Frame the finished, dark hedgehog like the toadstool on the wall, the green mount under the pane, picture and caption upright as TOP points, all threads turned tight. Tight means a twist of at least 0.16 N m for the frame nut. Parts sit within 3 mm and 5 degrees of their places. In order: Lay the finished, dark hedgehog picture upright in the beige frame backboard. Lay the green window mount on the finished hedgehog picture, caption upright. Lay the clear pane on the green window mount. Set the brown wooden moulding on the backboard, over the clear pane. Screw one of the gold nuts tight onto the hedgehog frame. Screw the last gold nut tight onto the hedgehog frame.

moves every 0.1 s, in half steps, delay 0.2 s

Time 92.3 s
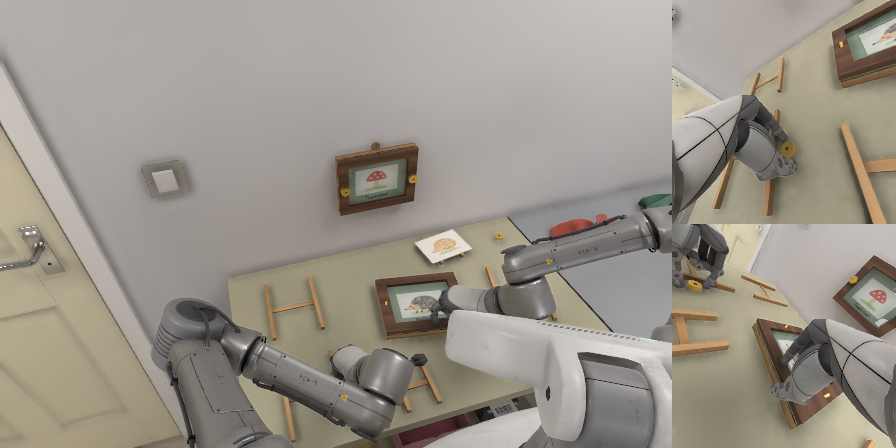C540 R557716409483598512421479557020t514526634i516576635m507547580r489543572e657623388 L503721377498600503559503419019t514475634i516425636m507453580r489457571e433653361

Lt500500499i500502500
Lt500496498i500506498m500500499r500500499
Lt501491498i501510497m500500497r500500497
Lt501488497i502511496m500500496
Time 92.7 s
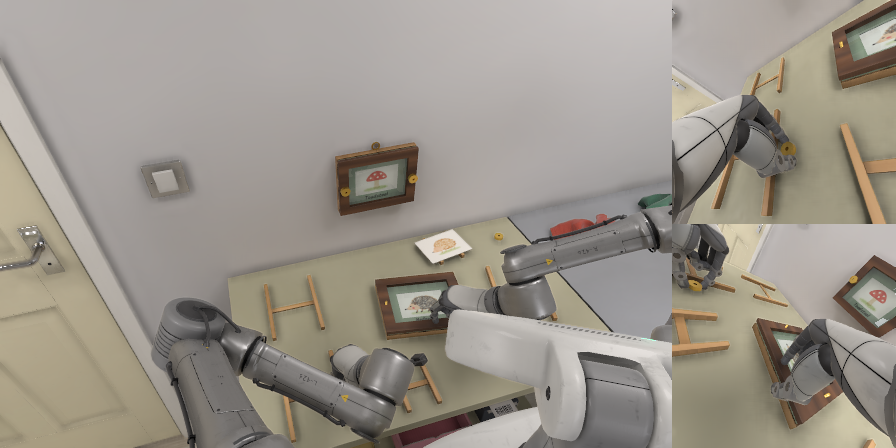C540 R557716409483598512421479557020t514526634i516576635m507547580r489543572e657623388 L503722377498600503559503419010t515469634i517432636m507453580r489457571e433653361

Lt501488497r500500497
Lt501488497i501509497m500500497r500500497
Lt501488498m500500497r500500497
Ri500501502 Lt501488498m500500497r500500497
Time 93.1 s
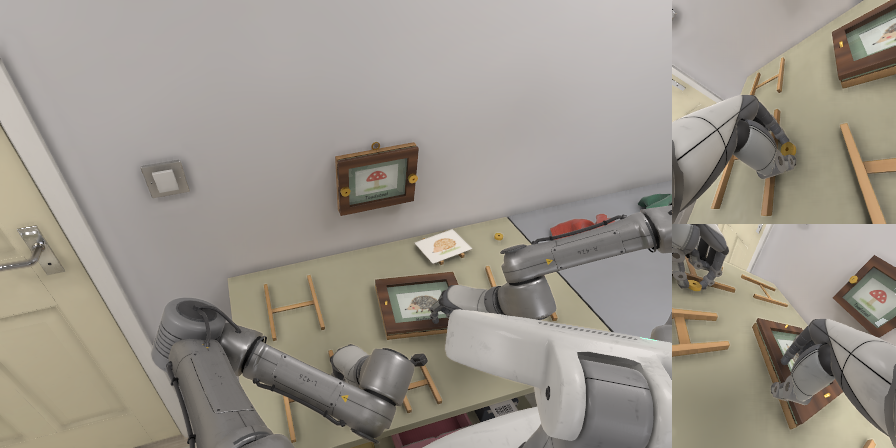C540 R557716409483598512421479557020t514526634i516576635m507547580r489543572e657623388 L503722377498600503559503419009t515469634i517434635m507453576r489457568e433654361

Lt501488497m500500497r500499497
hold
Ri501501501 Lt501489497m500500497r500499497
L498498500
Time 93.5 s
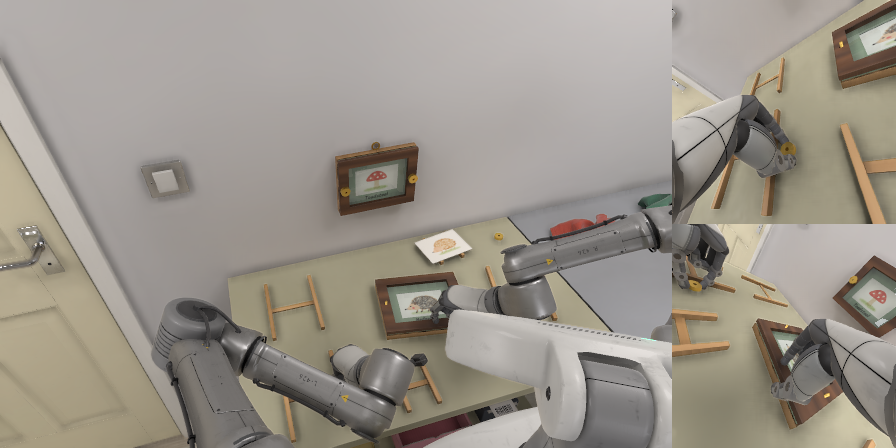C540 R557715409483598512421479557019t514526634i516576636m507547580r489543572e657622388 L503721377498600503559504419009t515468634i517434635m507453572r489456564e433653361

L498490500t501489497m500500497r500499498
L501476504t501488497m500499498r500498499
L505464513500502500500
Ri501501500 L511460528500514500500
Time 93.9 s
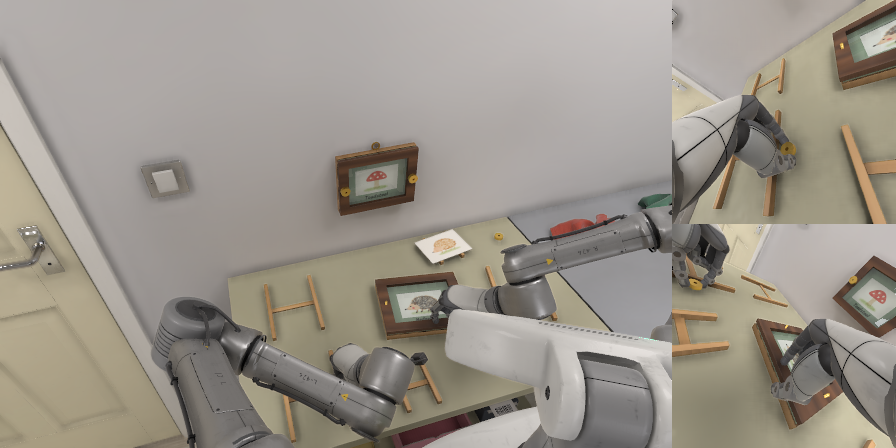C540 R557715409483598512421479557019t514526634i516575636m507547580r489543572e658622388 L503721378498600503559504419009t515468634i517434635m507453569r489455561e433653361

L518462547502534500500e488440501
L520466557500548500500
Ri500501501 L520470555500554500500
L519476553501556498500
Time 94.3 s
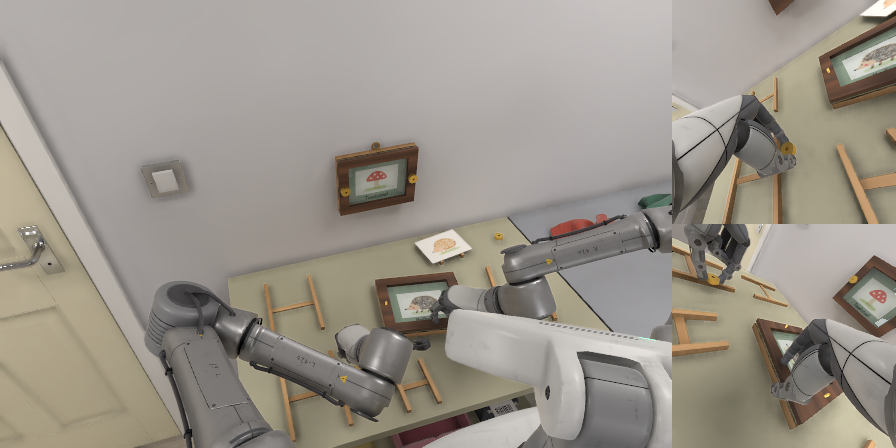C540 R557716410483598512421479557020t514526634i517576635m507547580r489543572e657623388 L506712385498600503544504410009t515468634i517434635m507452568r489453560e433644362

L519480553501558498500e467464477
L519484553501558498500e474462480
L520488555500558498500
L520492557500558498500
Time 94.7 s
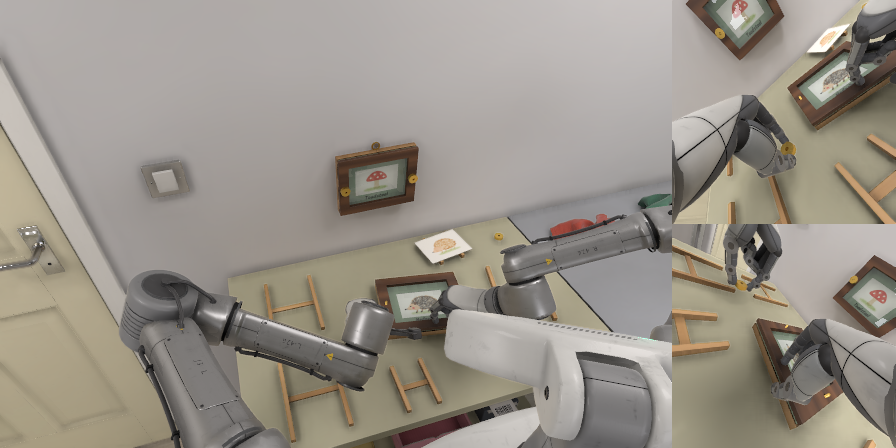C540 R557716409483598512421479557020t514526634i516576635m507547580r489543572e657623388 L511707397499600504503504400009t515468634i517434635m507452568r489453560e427634358

L520496557501558498500
L520498557501558498500t501488497
L522498556501558498500t501488497e521464511
L522500554500556498500t501488497
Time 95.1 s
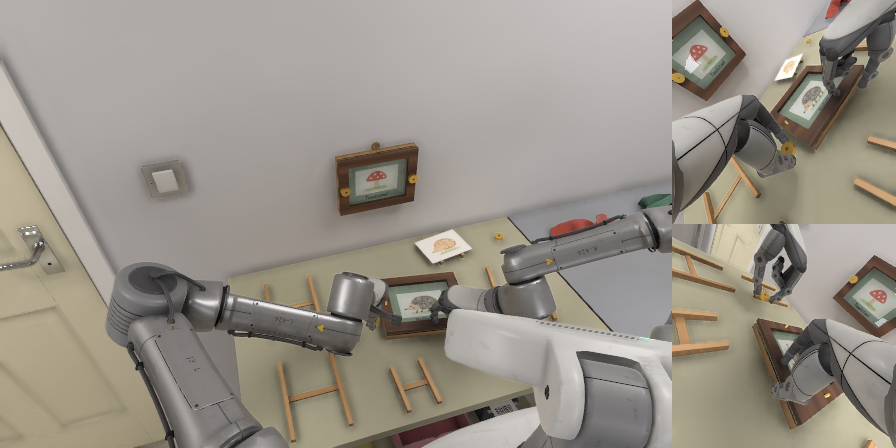C540 R557716409483598512421479557020t514526634i516576635m507547580r489543572e657622388 L516706409500600503460503408009t515468634i517434635m507452568r489453560e425628357

L519500553500554498500t501488497
L519498551501546498500t501488497
L518500549501534498500t501488497
L514502540501522498500t501488497
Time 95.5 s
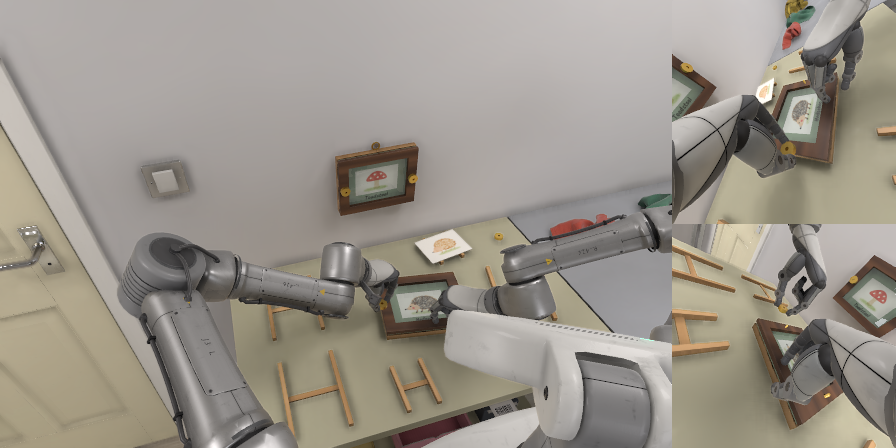C540 R557716409483598512421479557019t514526634i516576635m507547580r489543572e658623388 L521706421502600502426503433009t516468634i517433635m507452568r489453560e433617361

L508506523502510500500t501489497
L500506510t501489497
L499504502500500500500t501489497
Lt501489497
